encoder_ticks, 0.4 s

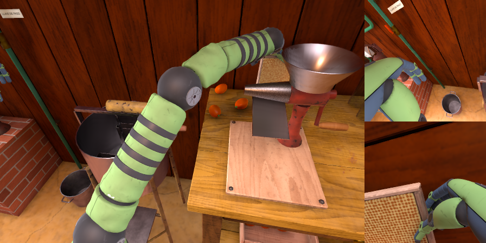R joints 58 24 -21 53 45 25 -96, 333 -1070 1047, -8 -73 -68, 92 -32 24, 21, tips 15 26 147, 23 62 144, 6 63 144. L joints -46 25 0 77 -42 68 52, 569 -69 1111, 0 0 -100, -100 0 0, 118, tips 15 27 141, 23 -110 144, 6 -110 144. Torso joints 278. Camera -238 -352 1440, 70 -30 -65, -44 -89 -6
2711,2317,1813,2653,2559,2336,961,21,15,26,147,23,62,144,6,63,144,1522,2337,2047,2920,1569,2824,2642,118,15,27,141,23,-110,144,6,-110,144,278

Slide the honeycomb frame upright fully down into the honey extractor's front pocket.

2684,2307,1776,2624,2519,2370,1020,5,18,64,141,19,34,132,5,47,137,1522,2336,2047,2922,1569,2824,2643,118,15,27,141,23,-110,144,6,-110,144,278
